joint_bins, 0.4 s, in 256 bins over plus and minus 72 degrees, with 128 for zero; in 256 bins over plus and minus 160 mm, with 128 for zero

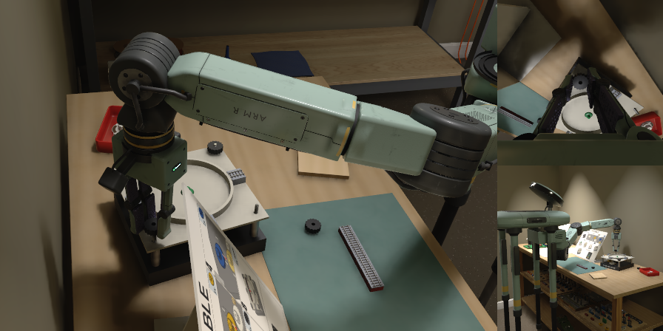R joints -44 112 90 68 70 98 -71, 825 81 125, 0 0 -100, 70 -71 0, 24. Torso joints 579. Base. Camera 880 662 703, -24 -74 -63, -96 25 7

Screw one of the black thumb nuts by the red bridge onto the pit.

127 126 129 131 129 126 129 0 128 128 128 128
